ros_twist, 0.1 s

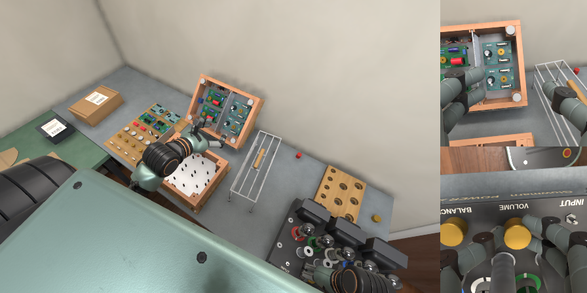R 219 -244 896, 1 6 -100, 15 99 6, 15, tips 0 -15 144, 12 16 146, -12 17 146. L 471 220 1121, 91 -20 -38, -25 -96 -10, 59, tips 0 39 146, 12 -37 147, -12 -37 147. Base. Camera 115 31 1609, 51 24 -83, 43 -90 0

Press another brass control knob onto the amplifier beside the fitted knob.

right_twist: {linear: {x: -0.004, y: 0.000, z: -0.029}, angular: {x: 0.00, y: 0.00, z: 0.00}}
right_gripper: {position: 0.000}
right_thumb: {thumb_x: 0.000, thumb_y: 0.000, thumb_z: 0.000}
right_index: {index_x: 0.000, index_y: 0.000, index_z: 0.000}
right_middle: {middle_x: 0.000, middle_y: 0.000, middle_z: 0.000}
left_twist: {linear: {x: 0.000, y: 0.000, z: 0.000}, angular: {x: 0.00, y: 0.00, z: 0.00}}
left_gripper: {position: 0.059}
left_thumb: {thumb_x: 0.000, thumb_y: 0.000, thumb_z: 0.000}
left_index: {index_x: 0.000, index_y: 0.000, index_z: 0.000}
left_middle: {middle_x: 0.000, middle_y: 0.000, middle_z: 0.000}
cmd_vel: {linear: {x: 0.000, y: 0.000}, angular: {z: 0.00}}
